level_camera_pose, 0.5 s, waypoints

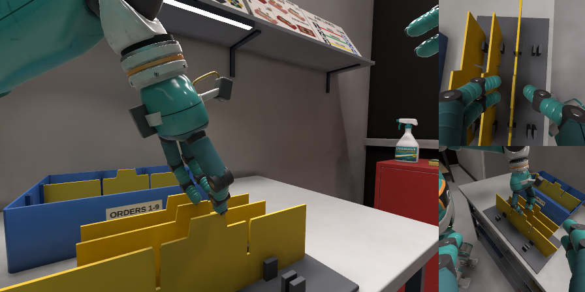R 193 -81 127, -82 52 25, 16 -20 97, 126, tips 0 -75 146, 12 74 147, -12 74 147. L -14 81 249, 31 91 28, 53 8 -84, 29, tips 0 24 145, 12 -22 146, -12 -22 146. Base. Camera 237, 0 7 100, 100 0 0
R548480282418552525516480597126t500500500i500500500m500500500 L497520312531591528553508416029t500500500i500500500m500500500 B500500500

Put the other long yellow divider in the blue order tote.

L496531312531591528553508415015t500493500i500509500m500509500
